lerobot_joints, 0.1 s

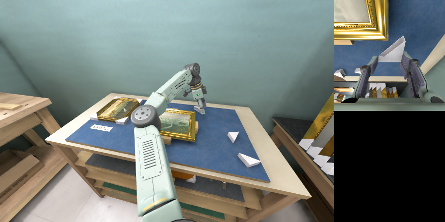R joints -42 98 75 62 69 95 -124, 860 29 94, 6 -39 -92, 99 15 0, 57. Torso joints 584. Base. Camera 239 31 481, 77 29 -57, 36 -93 0
{"j1.pos": -42.4, "j2.pos": 98.1, "j3.pos": 74.7, "j4.pos": 62.0, "j5.pos": 69.5, "j6.pos": 95.0, "j7.pos": -123.7, "grip.pos": 47, "t1.pos": 583.7, "forward.pos": 0.0, "left.pos": 0.0, "turn_left.pos": 0.0}

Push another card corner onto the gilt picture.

{"j1.pos": -43.4, "j2.pos": 96.8, "j3.pos": 75.4, "j4.pos": 63.8, "j5.pos": 70.2, "j6.pos": 93.7, "j7.pos": -123.3, "grip.pos": 47, "t1.pos": 583.8, "forward.pos": -0.1, "left.pos": 0.0, "turn_left.pos": 0.0}
